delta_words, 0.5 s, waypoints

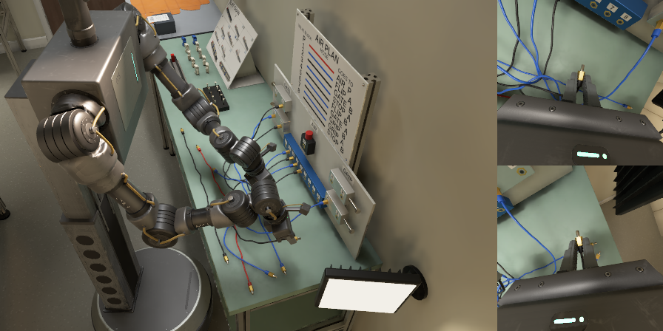R 127 1029 721, 40 92 3, 10 -1 -99, 12. L 68 1048 936, 38 92 13, 49 -8 -87, 12. Base. Camera 1177, 0 71 70, 100 0 0

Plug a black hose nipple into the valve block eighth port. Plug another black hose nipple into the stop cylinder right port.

R right 72 down 8 away 71 ccw 12 close 12 L right 93 down 40 near 21 tipnear 20 cw 10 tipright 9 close 12 B500500500
